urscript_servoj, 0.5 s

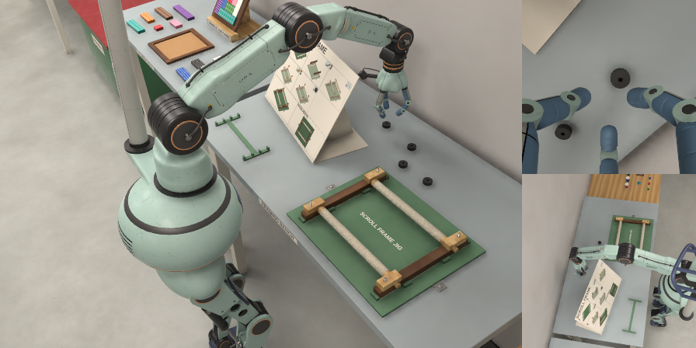R joints 2 58 56 0 62 -8, 660 -19 79, -1 0 -100, 99 12 -1, 40, tips 0 -28 147, 24 14 146, -24 14 146. Torso joints 314. Base. Camera -298 -1018 1047, 33 67 -66, 86 -51 -10
servoj([0.0275, 1.0107, 0.9717, -0.0010, 1.0855, -0.1471])
rq_move(183)
set_thumb([0.000, -0.028, 0.147])
set_index([0.024, 0.014, 0.146])
set_middle([-0.024, 0.014, 0.146])
set_torso([0.314])
set_base([0.000, 0.000, 0.0000])

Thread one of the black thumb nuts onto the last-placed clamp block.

servoj([-0.0011, 1.0735, 0.9247, 0.0015, 1.0604, -0.1522])
rq_move(182)
set_middle([-0.025, 0.014, 0.146])
